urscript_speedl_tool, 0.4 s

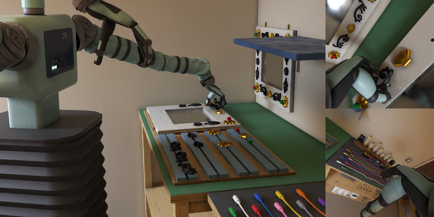R -80 101 787, 0 100 0, 98 0 -21, 81, tips 13 -10 103, 18 89 104, 3 90 105. L 221 464 1808, -19 98 6, -97 -18 -16, 16, tips 14 -19 90, 14 -59 91, 5 -37 58. Base. Camera 495, -1 24 97, 100 3 0

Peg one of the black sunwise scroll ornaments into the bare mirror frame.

speedl(in_tool([0.000, 0.000, 0.000, 0.00, 0.00, 0.00]), a=5) # right
rq_move(0) # right
set_thumb([0.000, 0.000, 0.000]) # right
set_index([0.000, 0.000, 0.000]) # right
set_middle([0.000, 0.000, 0.000]) # right
speedl(in_tool([-0.003, 0.006, -0.023, 0.00, 0.00, 0.00]), a=5) # left
rq_move(249) # left
set_thumb([0.003, -0.001, 0.000]) # left
set_index([0.002, 0.002, 0.001]) # left
set_middle([0.000, 0.000, -0.008]) # left
set_base([0.000, 0.000, 0.000])
